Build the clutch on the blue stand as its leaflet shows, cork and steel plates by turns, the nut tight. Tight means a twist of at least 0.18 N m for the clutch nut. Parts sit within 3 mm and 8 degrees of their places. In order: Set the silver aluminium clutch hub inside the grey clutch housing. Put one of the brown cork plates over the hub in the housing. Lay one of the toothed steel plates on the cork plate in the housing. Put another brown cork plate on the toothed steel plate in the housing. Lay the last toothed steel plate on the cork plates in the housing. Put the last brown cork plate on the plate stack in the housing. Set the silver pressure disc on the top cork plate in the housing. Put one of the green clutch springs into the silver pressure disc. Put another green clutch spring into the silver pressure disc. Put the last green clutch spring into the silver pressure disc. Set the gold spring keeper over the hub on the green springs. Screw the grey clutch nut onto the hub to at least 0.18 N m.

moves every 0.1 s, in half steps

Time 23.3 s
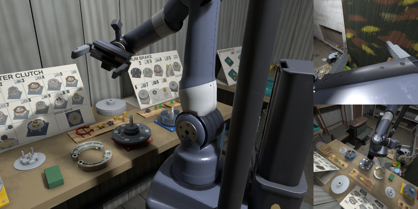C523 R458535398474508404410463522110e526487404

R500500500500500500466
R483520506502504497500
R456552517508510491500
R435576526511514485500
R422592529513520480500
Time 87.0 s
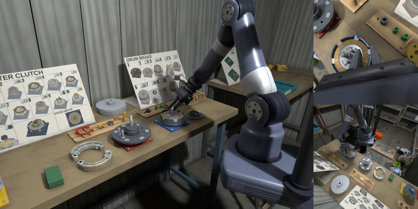C523 R515618512435575490481496598027e573502477

hold
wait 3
R497498501
hold
hold
hold
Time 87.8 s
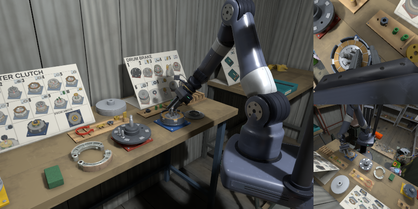C523 R515618512435575490481496598027e573502477

R501472498
R507448499500502500540
R529442505500512500540
R558458512498524499540
R585490520497542496538
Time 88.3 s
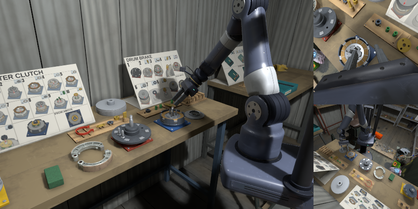C523 R523607514434575498494497600054e580496468

R603520526496558495500
R613534527494564494500
R613536527494562494500
R600532522496550495500
R578524516497536496500
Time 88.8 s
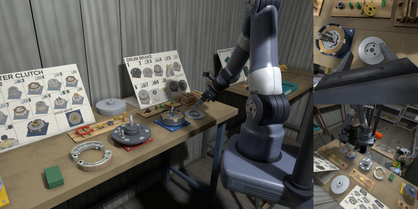C523 R551615520443578527544501590078e589494466

R543514508499520497500
R514506503
hold
R500500500
R498502499
R488516505501500498500
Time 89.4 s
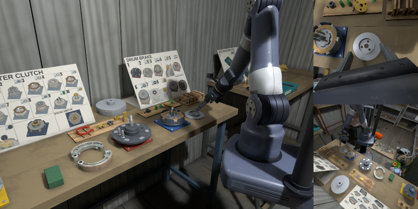C523 R555617520446579530549501587078e591494467

R479532509
R475536511
R477534512
R482528511
R487520507
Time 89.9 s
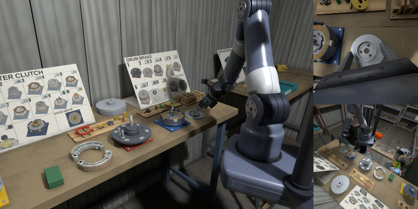C523 R549625523446579530549500587078e586500477

R494508503
R497502501
hold
R501500498503500499460
R501500498503500499460
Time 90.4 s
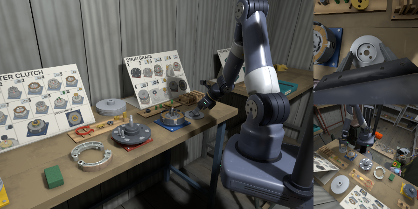C523 R548627524447579530549500587072e585501479

R500498500500500500460
R500498500500500500460
R500498500500500500490
R500500500500500500490
R500500500500500500490
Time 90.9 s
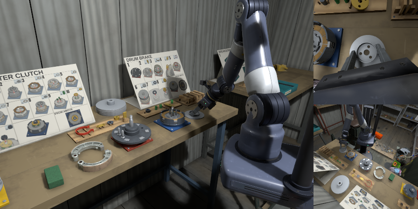C523 R548627524447579531549499587057e585501479

hold
hold
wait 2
R497470496
R491442492500498500500
R471420474500492500500
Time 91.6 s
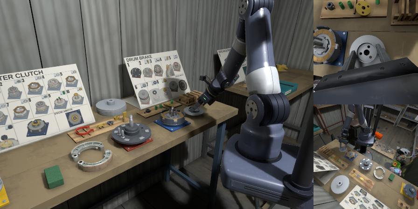C523 R547619523446579530548499588057e586497472

R448414457499488502500
R434414447499482502500
R424424439500478500500
R414448433498478499500
R410476431497480501500
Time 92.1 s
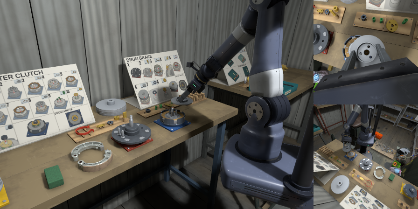C523 R526600507443579520532499595057e587489449

R427502443499484502500
R453520462499490502500
R479518481499494502500
hold
hold
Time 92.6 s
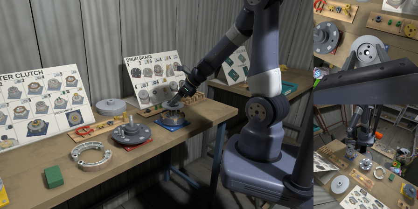C523 R517603500441579516525500597057e583490449

hold
R501518503499498502500
R502536505496496503500
R503536504
R502524501
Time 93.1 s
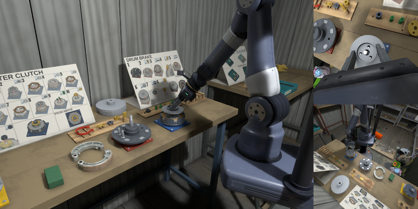C523 R518609501439578514524501597057e579492455

hold
hold
hold
R501504498
R502498497
R502502497
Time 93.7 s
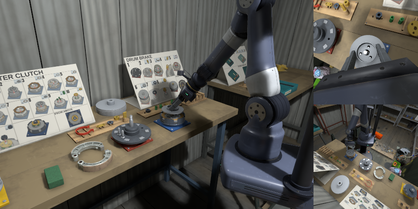C523 R518609501439578514524501597057e579492455

R501508498
R500508500
hold
hold
R502512501
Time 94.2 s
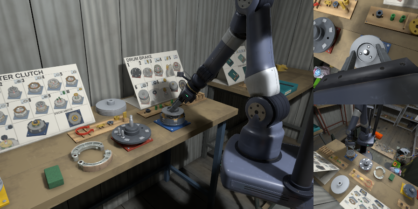C523 R518610500440579513524502597057e578492456

R502524501
R500528500
R502522501
R502512501
hold
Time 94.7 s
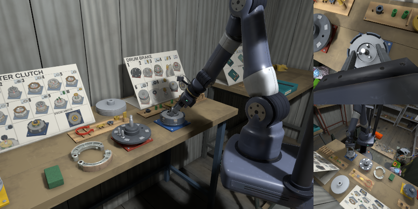C523 R518616500439578514524501597057e575494461

hold
R502502501501500498511
hold
hold
hold
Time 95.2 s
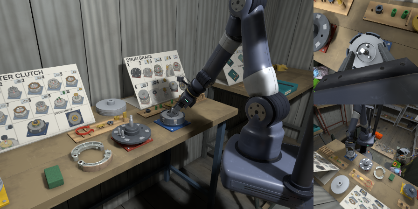C523 R518616501440579514524501597068e575494461

hold
hold
R500472500
R499442502499500502460
R492430518499500502460
R483438543500498500460
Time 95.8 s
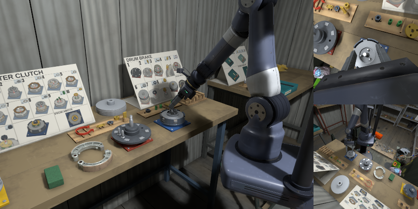C523 R516605503439578514523501597052e580491454

R471476573501498498466
R461516595501498498500
R456544604
R460550599500498500500
R466546584502498501500
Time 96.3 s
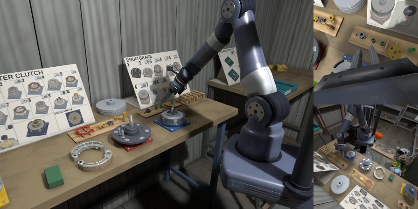C523 R506612529440579512521501598023e571500472

R475536564502498501500
R486520538
hold
hold
hold
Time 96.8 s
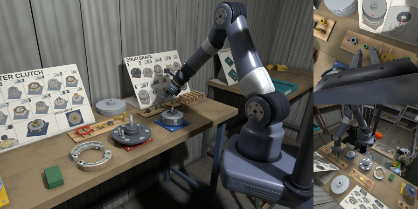C523 R504615535440579512521500598023e567506480

R489514499
R480526498
R479528500
R481522501502500501500
R484520500
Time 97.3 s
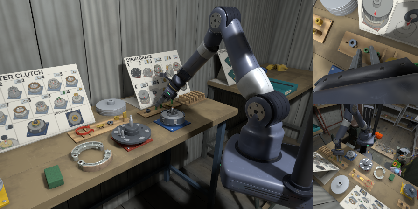C523 R499621536440579513521500598023e563509483

R488516500
R495510502
hold
R501498498
R501498498500500500477
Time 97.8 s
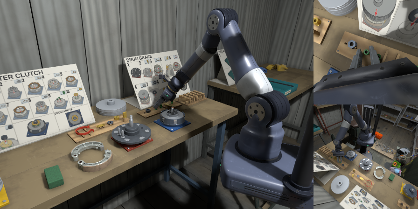C523 R498624536440579513521500598022e561511484

hold
hold
hold
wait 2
R501470498
R502440497
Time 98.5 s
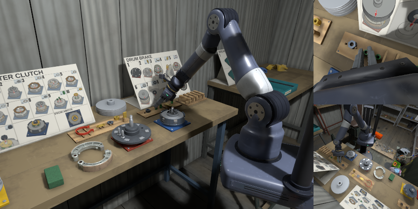C523 R498621536440579513521500598013e562510483

R506420494
R510418487500498500500
R526426466500490500500
R543440439500482500500
R559464416500472500500
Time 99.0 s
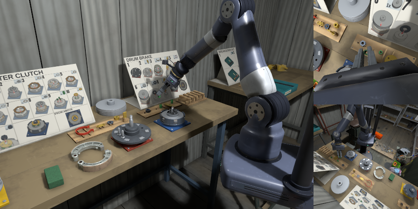C523 R503602529439579509514499599013e572499470

R568486403500466500500
R573494399498464499500
R569498401498464499500
R555508423500470500500
R536518449500480500500
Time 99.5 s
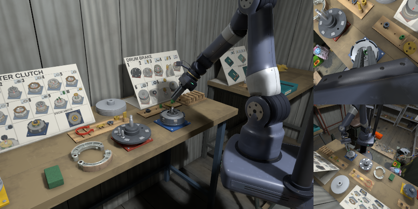C523 R519600505439579492486499599013e582492458

R517516473498490499500
hold
R501500498500498500500
hold
R502500501
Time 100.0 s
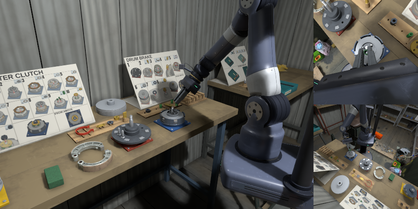C523 R522602500440579487479500598013e582492458

R501504503
R501518503
R500532504
R499532502
R500522500
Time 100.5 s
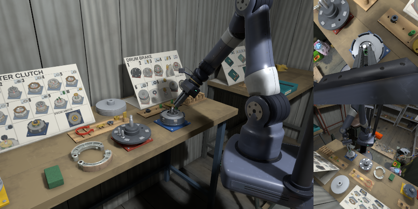C523 R522608501440579487479500598013e580494463

R501512498
hold
hold
hold
R500506500
R500516500
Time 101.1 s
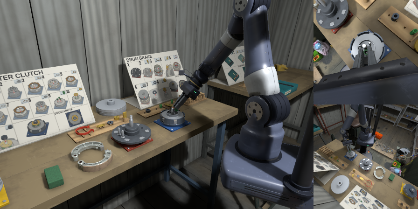C523 R522609501440579488479500598013e579495464

R502520501
R502518501
hold
R500504500
hold
